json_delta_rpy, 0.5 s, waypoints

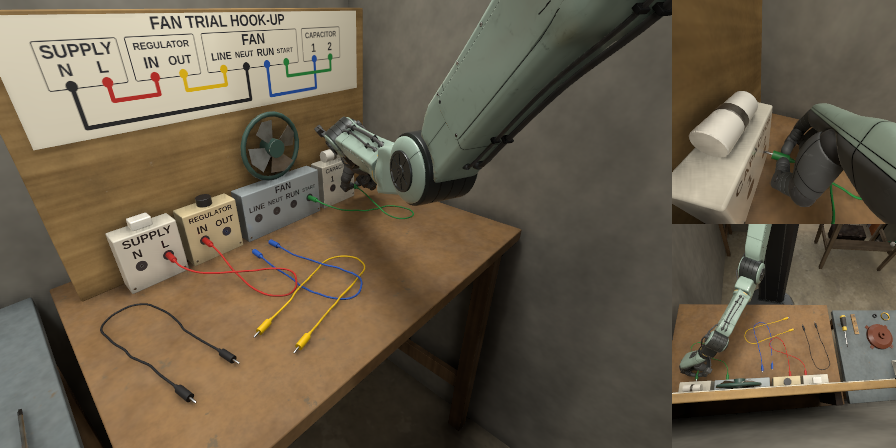R 782 -238 46, 44 3 -90, 7 -100 0, 0, tips 23 41 128, 25 67 131, 8 54 76, -13 52 67. Base. Camera -18 317 465, 75 -46 -48, -54 -84 -4

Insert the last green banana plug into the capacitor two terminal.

{"arm": {"position": {"x": 4.0, "y": 0.7, "z": 0.6}, "thumb": {"thumb_x": 0.5, "thumb_y": 6.0, "thumb_z": -2.4}, "index": {"index_x": 0.8, "index_y": -4.9, "index_z": -2.2}, "middle": {"middle_x": 0.0, "middle_y": -0.6, "middle_z": 0.3}, "ring": {"ring_x": 0.0, "ring_y": -0.7, "ring_z": 0.5}}}
